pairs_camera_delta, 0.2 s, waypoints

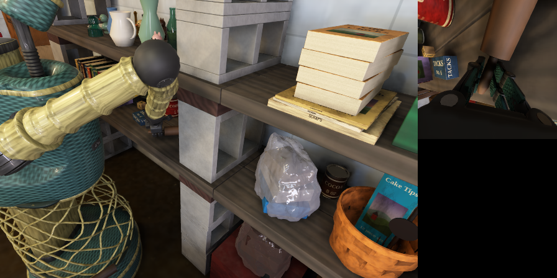R -274 -40 1287, -15 30 94, 15 95 -28, 22. Camera 701, 5 -84 -54

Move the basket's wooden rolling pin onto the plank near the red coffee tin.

rotation rx=+0.0 ry=-0.1 rz=-0.3 grip=+10
